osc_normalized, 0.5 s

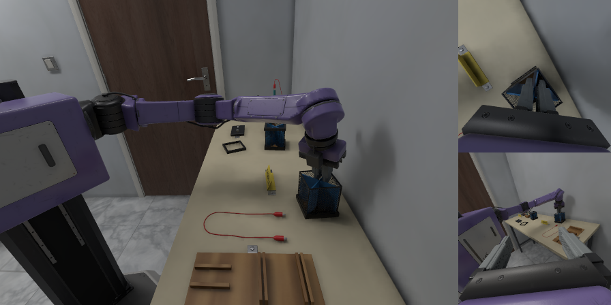R 352 -173 301, 2 100 -7, 100 -3 -4, 94. L 605 518 94, 2 29 -96, 100 -8 0, 13. Base. Camera 749 7 444, -60 65 -47, 76 64 -9

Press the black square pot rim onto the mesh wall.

[0.000, 0.000, 0.000, 0.000, 0.000, 0.000, -1.00, -0.343, 0.119, 0.209, 0.001, -0.001, 0.234, 0.73, 0.000, 0.000, 0.000]
